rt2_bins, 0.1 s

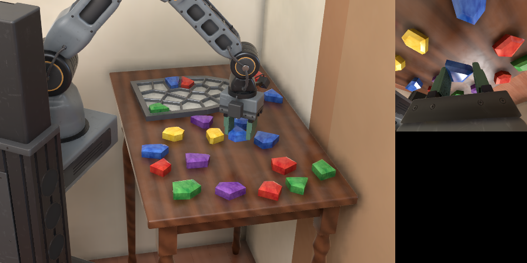R 230 -420 864, 0 -1 -100, -6 -100 1, 46. Base. Camera -1126 -833 1680, 81 31 -50, 38 -93 3

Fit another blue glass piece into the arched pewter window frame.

0 149 136 128 128 128 111 150 128 128 128
